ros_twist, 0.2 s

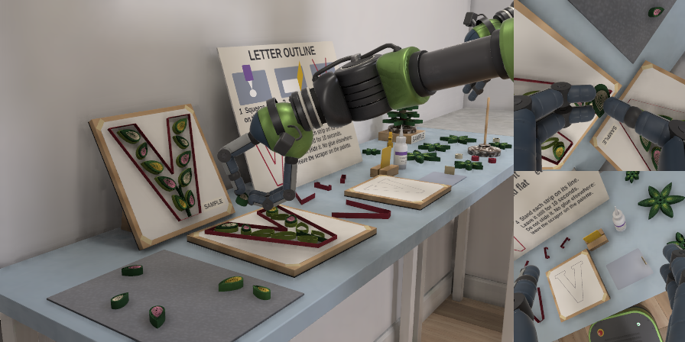R 446 -189 205, 63 5 -78, -22 -95 -24, 126, tips 0 -75 146, 12 74 147, -12 74 147. L 458 363 82, 36 32 -87, 65 58 49, 7, tips 0 12 130, 12 -12 131, -12 -11 131. Base. Camera -153 919 330, 70 -67 -24, -69 -72 -1

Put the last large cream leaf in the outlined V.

right_twist: {linear: {x: 0.000, y: 0.000, z: 0.000}, angular: {x: 0.00, y: 0.00, z: 0.00}}
right_gripper: {position: 0.126}
right_thumb: {thumb_x: 0.000, thumb_y: 0.000, thumb_z: 0.000}
right_index: {index_x: 0.000, index_y: 0.000, index_z: 0.000}
right_middle: {middle_x: 0.000, middle_y: 0.000, middle_z: 0.000}
left_twist: {linear: {x: -0.046, y: -0.180, z: -0.031}, angular: {x: -0.24, y: 0.37, z: 0.09}}
left_gripper: {position: 0.000}
left_thumb: {thumb_x: 0.000, thumb_y: 0.000, thumb_z: 0.000}
left_index: {index_x: 0.000, index_y: 0.000, index_z: 0.000}
left_middle: {middle_x: 0.000, middle_y: 0.000, middle_z: 0.000}
cmd_vel: {linear: {x: 0.000, y: 0.000}, angular: {z: 0.00}}
